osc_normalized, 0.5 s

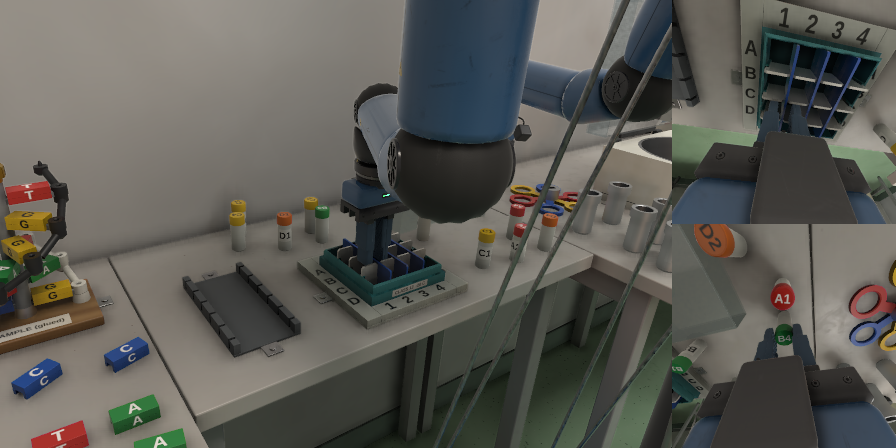R 477 -314 71, 0 0 -100, 0 -100 0, 25. L 354 68 65, 0 0 -100, -1 -100 0, 18. Base. Camera -217 525 452, 75 -51 -42, -55 -84 3

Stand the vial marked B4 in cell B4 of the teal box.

[-0.024, 0.071, 0.397, 0.000, 0.000, 0.000, 1.00, 0.222, -0.028, 0.190, 0.000, 0.000, 0.000, -0.23, 0.000, 0.000, 0.000]
